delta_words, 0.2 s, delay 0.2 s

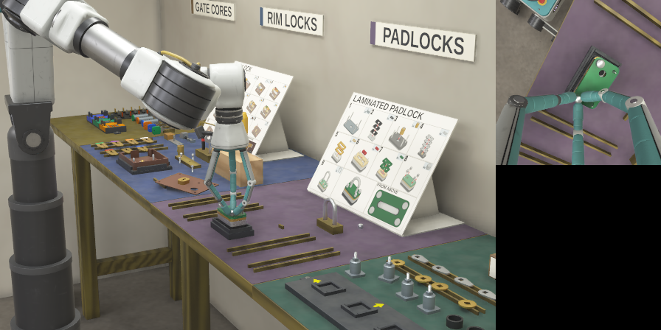R -40 564 1682, 2 100 1, 89 -2 45, 7, tips 0 -10 199, 9 5 199, -8 4 199. Base. Camera 628, 0 26 96, 100 1 0

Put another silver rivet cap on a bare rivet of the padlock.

R right 0 close 1t500500500i501500501m500500500
